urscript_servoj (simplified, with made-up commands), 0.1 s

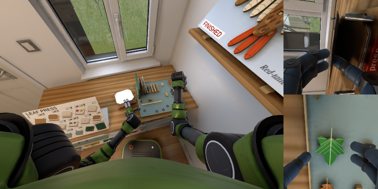R joints 4 17 93 -35 -91 -121, 587 -318 860, 0 1 -100, -35 94 1, 66, tips 0 -42 145, 12 41 147, -12 41 146. L joints -41 -20 115 -38 -76 66, 469 137 873, 91 38 -14, -13 -5 -99, 4, tips 0 10 145, 12 -10 146, -12 -10 146. Torso joints 607. Base. Head 1 59. Camera 101 1 1598, 52 0 -85, 1 -100 0
right: servoj([0.0679, 0.3019, 1.6207, -0.6183, -1.5903, -2.1119])
right: rq_move(123)
right: set_thumb([0.000, -0.042, 0.145])
right: set_index([0.012, 0.041, 0.147])
right: set_middle([-0.012, 0.041, 0.146])
left: servoj([-0.7091, -0.3434, 2.0011, -0.6615, -1.3324, 1.1534])
left: rq_move(248)
left: set_thumb([0.000, 0.010, 0.145])
left: set_index([0.012, -0.010, 0.146])
left: set_middle([-0.012, -0.010, 0.146])
set_torso([0.607])
set_base([0.000, 0.000, 0.0000])
set_head([0.0092, 1.0224])

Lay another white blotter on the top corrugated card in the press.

right: servoj([0.0660, 0.2988, 1.6191, -0.6196, -1.5848, -2.1060])
right: rq_move(121)
left: servoj([-0.7472, -0.3549, 1.9772, -0.7212, -1.3160, 1.2137])
left: rq_move(232)
left: set_thumb([0.000, 0.015, 0.145])
left: set_index([0.012, -0.013, 0.146])
left: set_middle([-0.012, -0.014, 0.146])
set_base([0.000, 0.000, -0.0003])
